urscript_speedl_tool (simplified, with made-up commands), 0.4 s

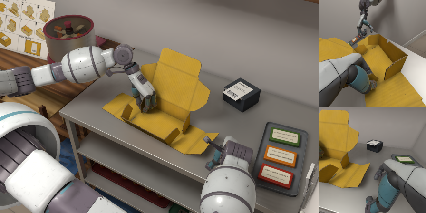R 185 1049 888, -38 90 23, 59 4 81, 41, tips 24 17 142, 22 102 146, 9 54 93. L -91 1062 1193, -3 100 0, -82 -3 58, 0, tips 22 -49 152, 26 -66 154, 6 -65 152. Base. Camera 1085, -1 66 75, 100 2 0

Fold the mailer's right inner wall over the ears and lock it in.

right: speedl(in_tool([0.000, 0.000, 0.000, 0.00, 0.00, 0.00]), a=5)
right: rq_move(76)
right: set_thumb([-0.007, -0.055, 0.008])
right: set_index([-0.001, 0.043, 0.004])
right: set_middle([0.000, 0.000, 0.000])
left: speedl(in_tool([0.000, 0.000, 0.000, 0.00, 0.00, 0.00]), a=5)
left: rq_move(255)
left: set_thumb([0.000, 0.000, 0.000])
left: set_index([0.000, 0.000, 0.000])
left: set_middle([0.000, 0.000, 0.000])
set_base([0.000, 0.000, 0.000])
